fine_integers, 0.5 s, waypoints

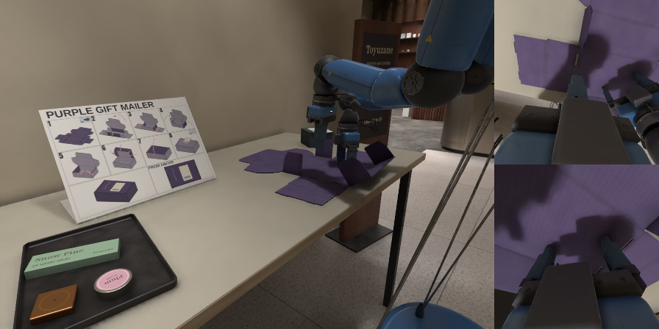R 437 -93 15, 0 0 -100, 72 -69 0, 89. L 453 60 116, 8 1 -100, 11 -99 0, 0. Base. Camera -6 816 335, 69 -66 -31, -70 -71 -3
43654,-9256,1476,28911,12265,-20,8922,45293,5995,11562,-31299,-1658,-1245,0,0,0,0

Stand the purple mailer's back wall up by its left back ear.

43562,-9310,171,28908,12278,-84,8949,57455,7185,10684,-31058,-1651,-3647,10,-36,-51,2
